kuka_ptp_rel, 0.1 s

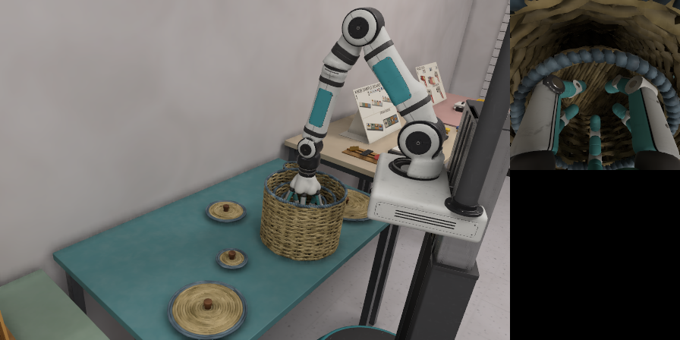R joints 10 32 138 1 11 -145, 387 -54 872, -1 0 -100, -70 71 1, 56, tips 0 -36 147, 35 -10 146, 23 31 148, -20 28 146, -35 -10 147. Torso joints 770. Base. Camera 167 1210 1621, 28 -86 -43, -94 -34 7

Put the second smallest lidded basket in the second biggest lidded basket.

PTP_REL {A1 0.01, A2 0.94, A3 -0.30, A4 0.11, A5 -0.64, A6 -0.12}
GRIP(69.4)
